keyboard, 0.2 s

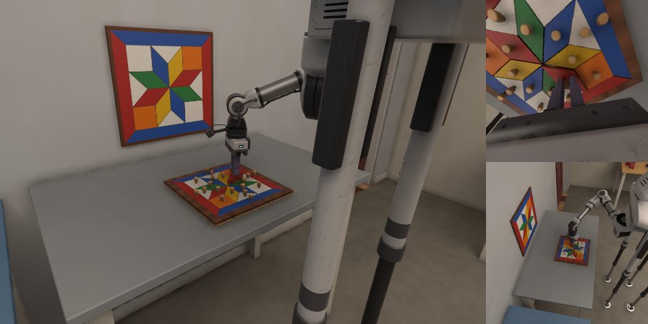R -14 400 892, 0 100 0, -30 0 95, 12. Base. Camera 449, 1 38 92, 100 -3 0

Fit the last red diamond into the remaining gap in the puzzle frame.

> f3 x12
